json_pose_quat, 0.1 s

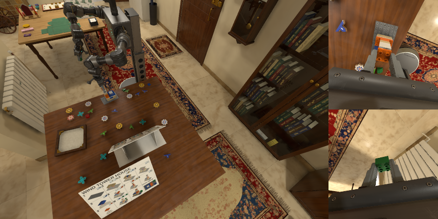R 520 0 190, 29 -19 -94, 56 83 0, 30. L 409 502 172, 0 0 -100, 14 -99 0, 31. Base. Camera 344 1524 1156, -29 -47 -83, -89 46 5
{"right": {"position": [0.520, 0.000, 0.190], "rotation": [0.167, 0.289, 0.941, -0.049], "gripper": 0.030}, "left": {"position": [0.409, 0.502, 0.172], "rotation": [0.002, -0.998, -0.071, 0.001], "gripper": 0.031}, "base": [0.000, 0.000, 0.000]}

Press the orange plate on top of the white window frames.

{"right": {"gripper": 0.000}, "left": {"position": [0.408, 0.500, 0.169], "gripper": 0.000}}
